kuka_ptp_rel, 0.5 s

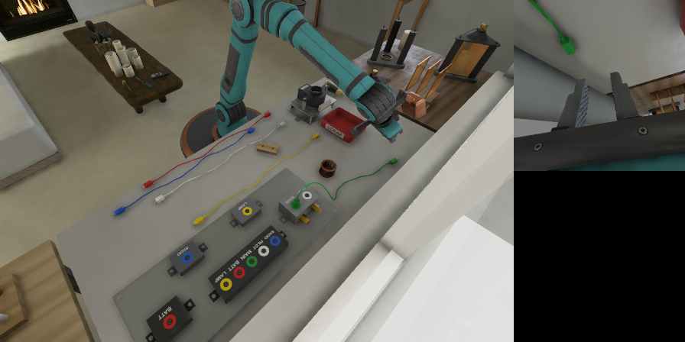R joints 6 14 92 38 64 -86, 848 43 904, 26 53 -81, -91 42 -2, 28. Camera 952 -745 1533, -43 45 -78, 74 67 -1

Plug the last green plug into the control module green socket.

PTP_REL {A1 1.28, A2 1.56, A3 1.54, A4 4.47, A5 -1.62, A6 -2.87}
